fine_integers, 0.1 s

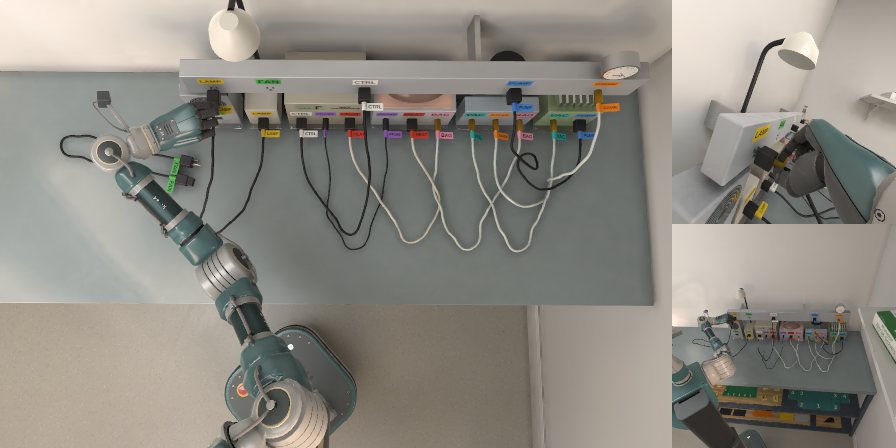R 622 -416 1081, 2 -67 -74, -42 -68 60, 2, tips 15 34 123, 16 58 124, 6 44 74, -10 40 66, -21 39 59. Base. Camera 163 -352 2125, 10 -9 -99, -67 -74 0
62195,-41627,108131,23650,-5090,2186,183,1520,3381,12305,1607,5762,12379,608,4364,7405,-1007,4026,6562,-2096,3944,5912,0,0,0

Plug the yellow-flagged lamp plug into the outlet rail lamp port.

62179,-41604,108131,23643,-5090,2193,0,1520,3481,12504,1607,5862,12579,608,4364,7505,-1007,4026,6662,-2096,3944,6012,10,0,0
